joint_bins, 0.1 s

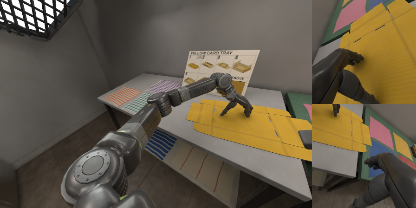R joints 114 31 -84 125 -109 97 -87, 433 -56 958, 0 0 -100, 100 0 0, 96, tips 15 -12 123, 21 106 124, 4 106 125, -13 107 122, -28 104 102. L joints 88 35 -67 63 89 -65 -25, 674 205 856, 1 0 -100, -68 74 -1, 96, tips 15 12 123, 21 -106 124, 4 -107 125, -13 -107 122, -28 -104 102. Torso joints 182. Base. Head 55 30. Camera 130 75 1281, 41 71 -58, 81 -57 -14

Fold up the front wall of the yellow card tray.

128 128 128 128 128 128 128 255 128 128 128 128 128 128 128 128 128 128 128 128 128 128 128 128 128 128 128 128 128 128 255 128 128 128 128 128 128 128 128 128 128 128 128 128 128 128 128 128 128 128 128 128
